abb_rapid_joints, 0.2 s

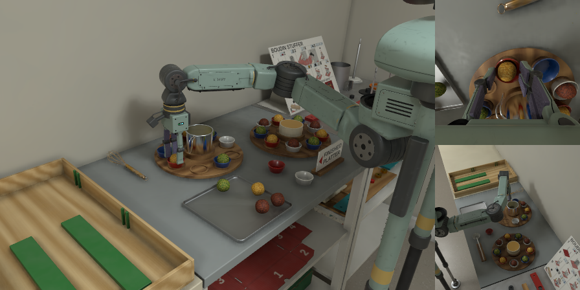R joints 20 100 -88 86 -80 93 -11, 746 229 875, 0 0 -100, 98 -22 0, 47. Torso joints 613. Base. Camera -85 892 1445, 62 -64 -45, -71 -71 2
MoveAbsJ [19.8,99.9,-87.5,85.7,-80.2,93.2,-11.1], vmax, fine, tool0;
g_MoveTo 46.6;
Set_torso [613.0];
Set_base [0.0,0.0,0.0];

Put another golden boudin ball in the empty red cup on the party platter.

MoveAbsJ [19.6,101.9,-85.9,84.7,-78.5,95.1,-11.5], vmax, fine, tool0;
Set_base [-0.1,0.2,0.0];
